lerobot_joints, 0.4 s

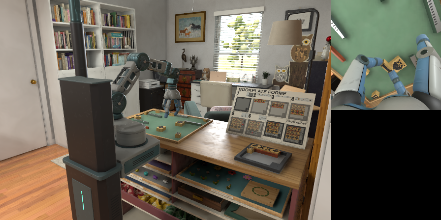R joints -78 85 36 78 1 68 68, 544 102 91, -3 -1 -100, 23 -97 0, 30, tips 0 -25 158, 106 0 151, 0 24 157, -104 0 152. Torso joints 593. Base. Camera -655 -725 500, 78 57 -26, 59 -81 -1
{"j1.pos": -77.6, "j2.pos": 84.8, "j3.pos": 36.0, "j4.pos": 78.0, "j5.pos": 1.3, "j6.pos": 67.5, "j7.pos": 68.1, "grip.pos": 19, "thumb_x.pos": 0.0, "thumb_y.pos": -25.3, "thumb_z.pos": 157.6, "index_x.pos": 106.2, "index_y.pos": 0.0, "index_z.pos": 151.1, "middle_x.pos": 0.0, "middle_y.pos": 23.6, "middle_z.pos": 157.5, "ring_x.pos": -104.3, "ring_y.pos": 0.0, "ring_z.pos": 151.9, "t1.pos": 593.5, "forward.pos": 0.0, "left.pos": 0.0, "turn_left.pos": 0.0}

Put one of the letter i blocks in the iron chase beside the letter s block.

{"j1.pos": -73.0, "j2.pos": 94.5, "j3.pos": 32.5, "j4.pos": 82.8, "j5.pos": 3.5, "j6.pos": 65.8, "j7.pos": 37.2, "grip.pos": 9, "thumb_x.pos": 0.0, "thumb_y.pos": -20.8, "thumb_z.pos": 156.1, "index_x.pos": 105.3, "index_y.pos": 0.0, "index_z.pos": 151.6, "middle_x.pos": 0.0, "middle_y.pos": 15.8, "middle_z.pos": 154.5, "ring_x.pos": -105.0, "ring_y.pos": 0.0, "ring_z.pos": 151.6, "t1.pos": 594.3, "forward.pos": 0.0, "left.pos": 0.0, "turn_left.pos": 0.0}
